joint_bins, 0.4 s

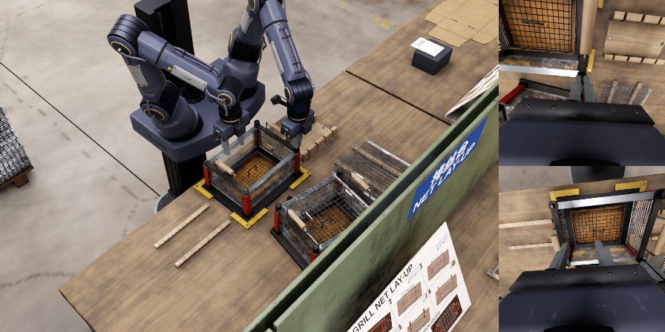R joints -25 10 -8 115 -20 63 29, 361 -159 218, 0 0 -100, 0 100 0, 50. L joints -44 43 -25 90 -2 58 26, 468 22 164, 0 0 -100, -1 100 0, 4. Torso joints 532. Base. Camera 1244 -926 1430, -48 46 -75, 71 70 -4

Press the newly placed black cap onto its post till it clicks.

128 128 128 128 128 128 128 117 129 130 128 129 128 125 128 16 128 128 128 128
